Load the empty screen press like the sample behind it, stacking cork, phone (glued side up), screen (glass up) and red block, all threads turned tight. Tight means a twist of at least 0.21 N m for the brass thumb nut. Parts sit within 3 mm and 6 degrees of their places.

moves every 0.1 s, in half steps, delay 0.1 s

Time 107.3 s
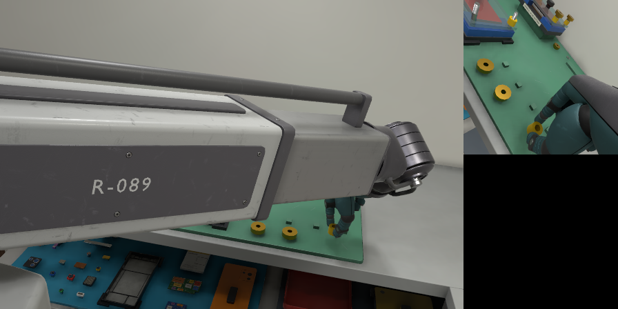C528 R547622415500600500479500598000t515533622i516561622m507533573r492529566l483531559e535564375

R378460535501510498500
R378460535500512500500
R386464531500512500500
R399470529502510501500
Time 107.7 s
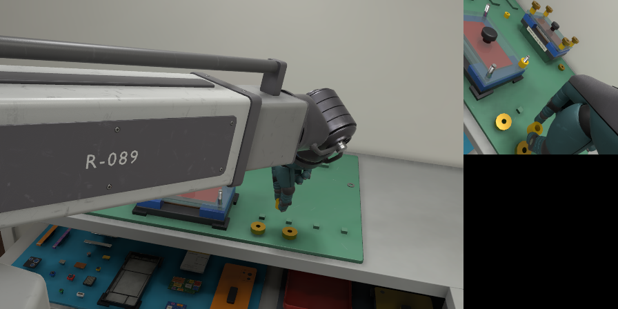C528 R520612422501600499488501599000t515533622i516561622m507533573r492529566l483531559e510556378

R418476525502508501500
R435484520502506501500
R457496513
R475504508
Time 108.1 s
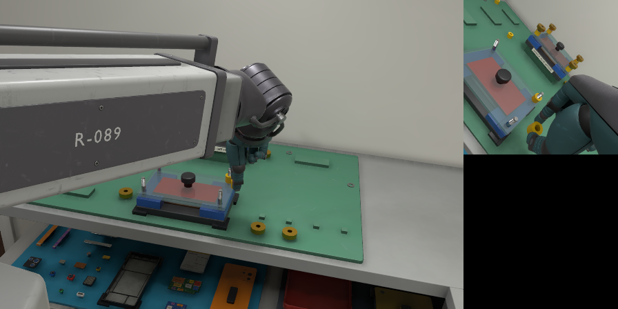C528 R502607427501600500495500600000t515533622i516561622m507533573r492529566l483531559e492552380

R489504504
R497502503
hold
hold
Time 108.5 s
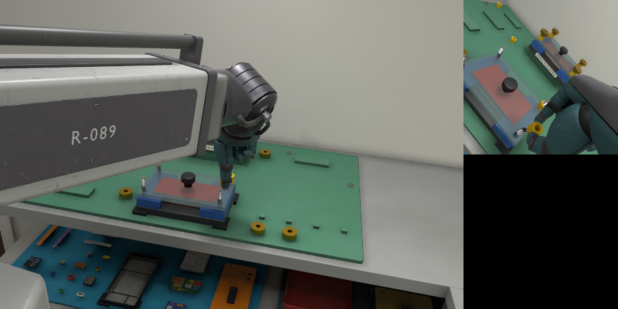C528 R498607428500600500495500600000t515533622i516561622m507533573r492529566l483531559e489552381

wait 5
R497502500498502499500
R494504500
R492506501
R492506501
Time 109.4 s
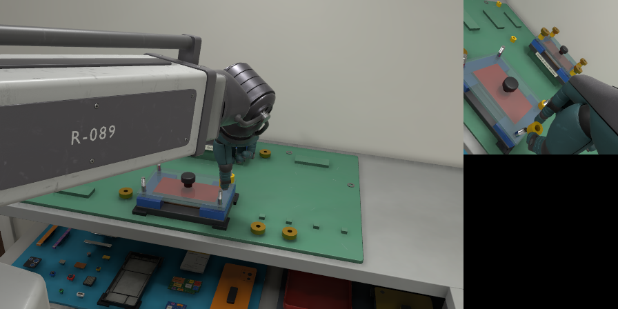C528 R498608428501600500496500600000t515533622i516561622m507533573r492529566l483531559e489552381

R493508502
R496508502
R499508502
R500510500
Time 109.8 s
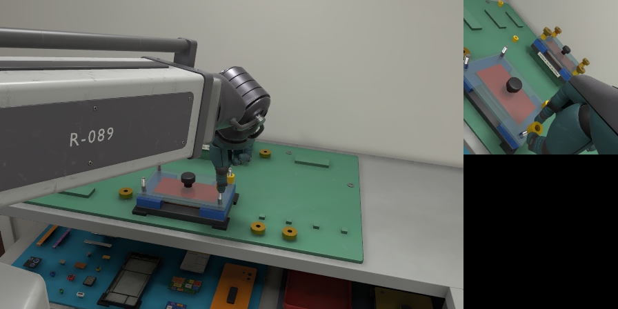C528 R497609428501600500496500600000t515533622i516561622m507533573r492529566l483531559e487553380

R502512501
R500512503
R500510503
R499510502
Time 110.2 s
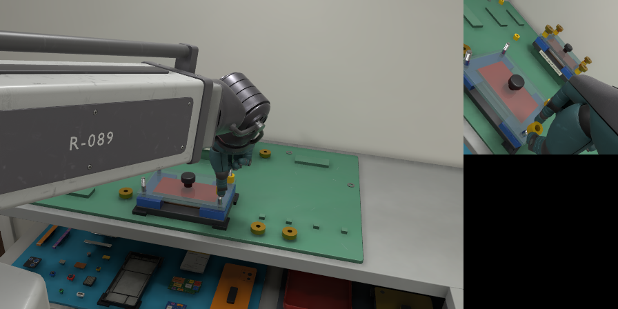C528 R497612428501600500496500600000t515533622i516561622m507533573r492529566l483531559e488555380

R499512502
R500512503
R502512501
R500510500
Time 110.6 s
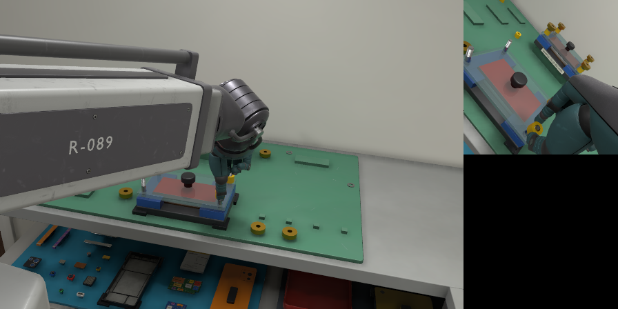C528 R497614428501600500496500600000t515533622i516561622m507533573r492529566l483531559e488557381

R499510502
R500500503
hold
Rt502507498r499501498
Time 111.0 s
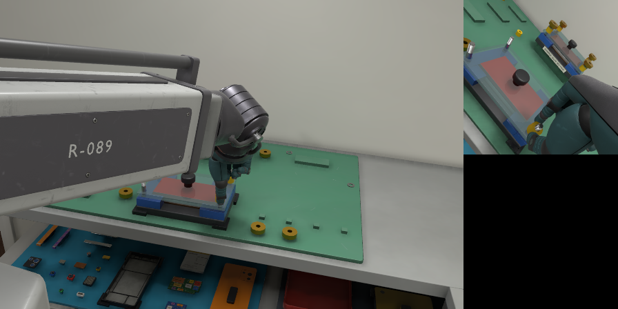C528 R497615428501600500496500600000t515533622i516561622m507533573r492529566l483531559e488558381

hold
hold
hold
R499500502
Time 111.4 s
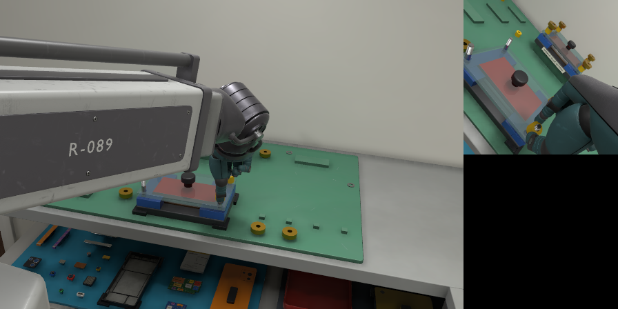C528 R497615428501600500496500600000t516533622i516561622m507533573r492529566l483531558e488558381

R499498502
hold
Rt499508498r500500498
hold
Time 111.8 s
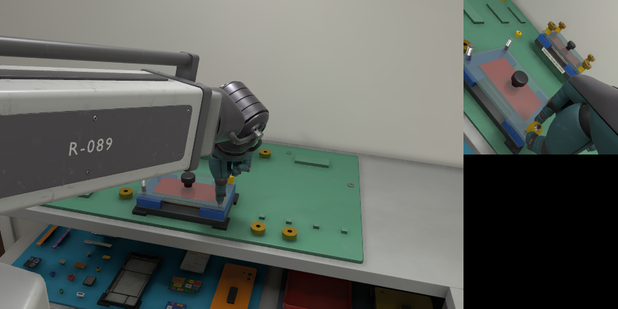C528 R497614428501600500496500600000t516533622i516561622m507533573r492529566l483531558e488558381

R500502503
R500506503
R499510502
R499512502
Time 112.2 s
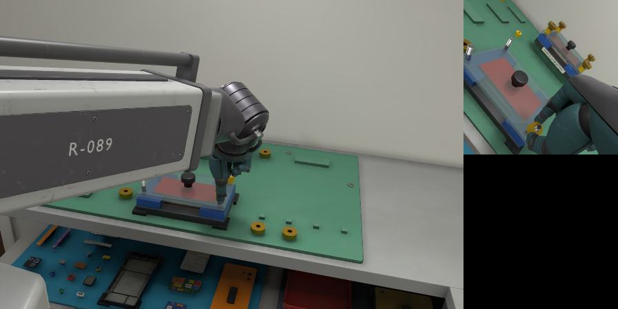C528 R497615428501600500496500600000t515533622i516561622m507533573r492529566l483531558e488558381

R500512503
R502510501
hold
hold
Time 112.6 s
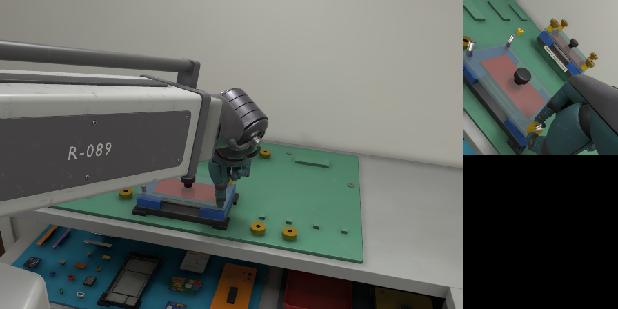C528 R497617428501600500496500600000t515533622i516561622m507533573r492529566l483531558e488560381

hold
Rt500505498i500496499r500500499
R500504503t500501500i500499500r500500499l500500501
R500502503t500499500i500501500r499500500l499500500
Rr499500500l501500500
Rt500499500i500501500r500500499l501500500
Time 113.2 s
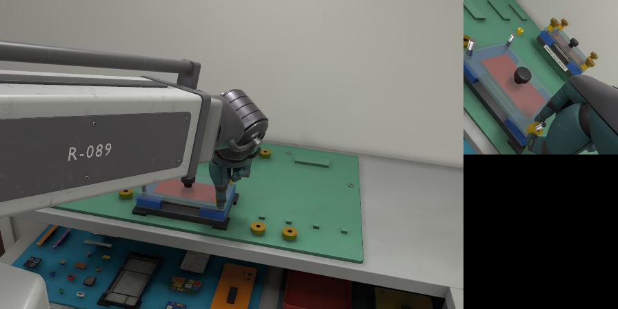C528 R497617428501600500496500600000t515532622i516562622m507533573r492529566l482531558e488560381

R499502502t500499500i500501500r501500500l501500500
R499498502t500496500i499504501
R499490502t500493500i499508501m500501503r500500504l500500502
R502482501t500491500i499510501r499499506l500499506
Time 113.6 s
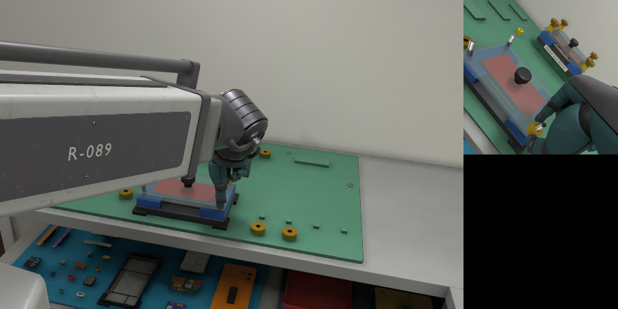C528 R497617428501600500496500600002t515530622i516563622m507533573r493529566l483531558e488560381

R499474504m500502510r499499506l500500505
R486464519i500504500r499501504l500500506
R466458539m499502505r500501503l500500505
R445456566m499501503r500501503l500500505
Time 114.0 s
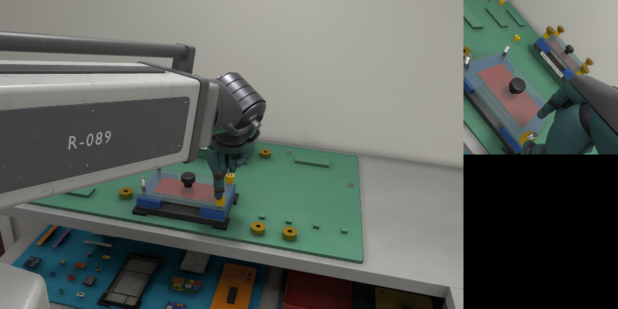C528 R495612429501600500496500600016t515522622i515573623m507534582r492529573l482531564e487555382

R427460588m500501503r500501503
R419474600m500501503l500501502
R414488603502500501500m500501502r500501502l500501502
R413496604
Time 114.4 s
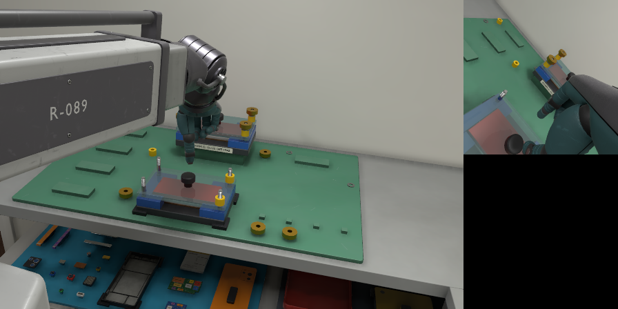C528 R479603448501600499496501600018t515521622i515573623m506536586r492530577l482531569e476549396

R411500606m500500501l500501502
R413504604
R413510604
R414516606
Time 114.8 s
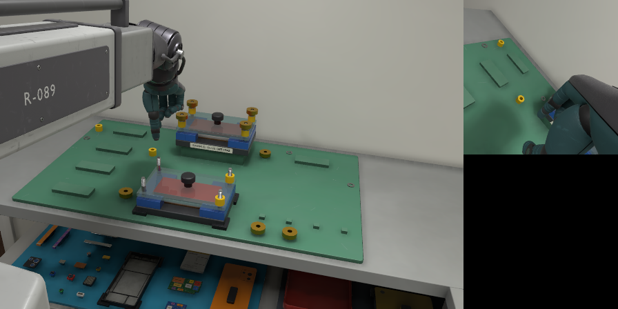C528 R460604470501600499496501600018t515521622i515573623m506536587r492531578l482532570e461549416

R416524604
R415528601
R415532601
R415534601
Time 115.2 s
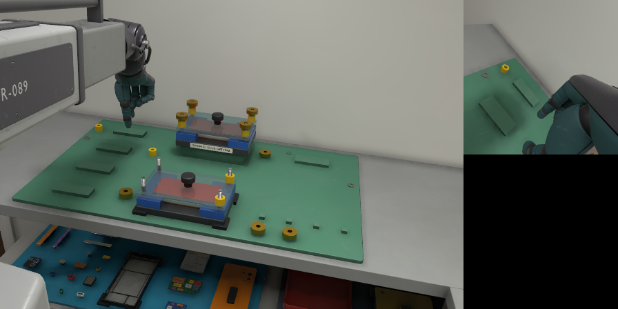C528 R444608489501600499496501600018t515521622i515573623m506536587r492531579l482532570e447553438

R418534598
R426530592
R435528581502500501500
R448524566
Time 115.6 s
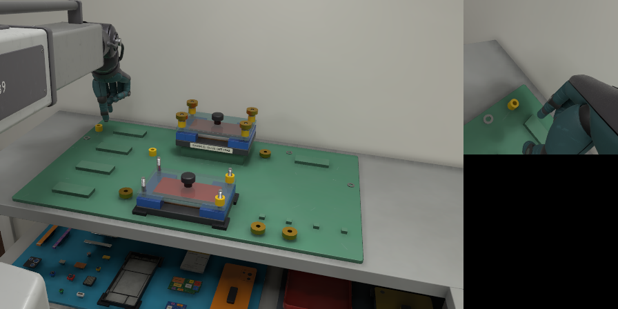C528 R425615512501600499496501600018t515521622i515573623m506536587r492531579l482532570e432559458

R458522551
R474520533
R486516517
R496510507
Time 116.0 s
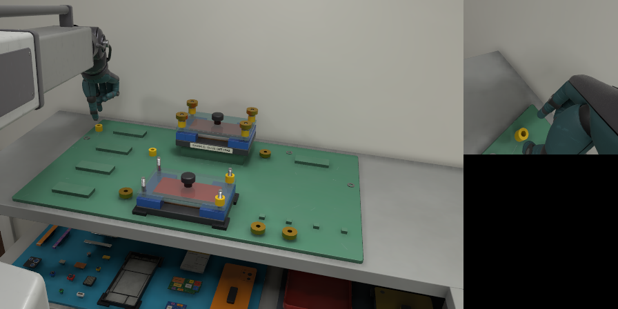C528 R417619521500600500496501600018t515521622i515573623m506536587r492531579l482532570e424564469

hold
hold
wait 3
R501498498
hold
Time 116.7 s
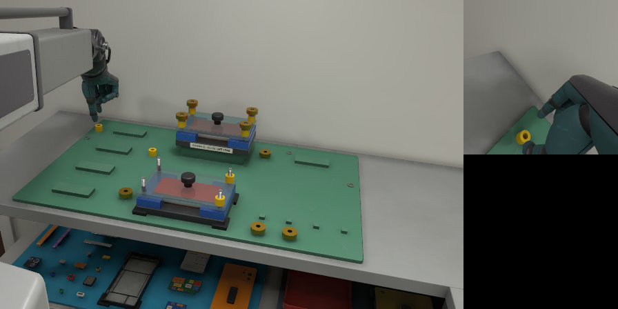C528 R416620522500600500496500600018t515521622i515573623m506536587r492531579l482532570e423565470

R503500500
hold
hold
hold
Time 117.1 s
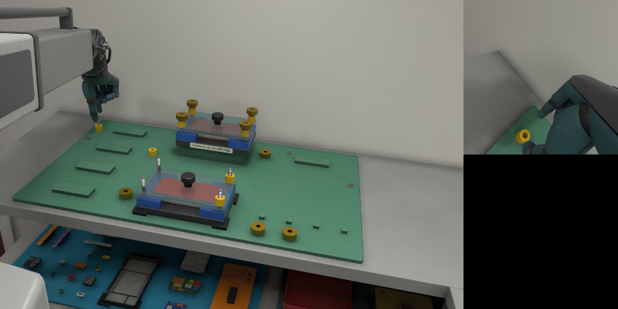C528 R417620522500600500496500600018t515521622i515573623m506536587r492531579l482532570e423565470

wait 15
R501520498t500504499i500492499
R503540497t500506500i501490499
R503542497
R501532498t500504500i500498500
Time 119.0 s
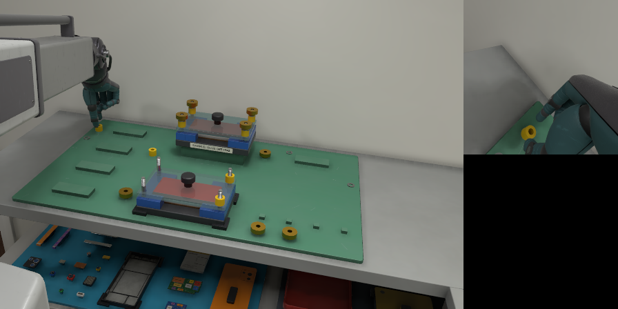C528 R417625521500600500496500600010t515525622i516565622m506536587r492531579l482532570e424568470

R500518500t500505500
Rt500505500i500499500
Rt500505500i500497500
Rt500505500i501495499
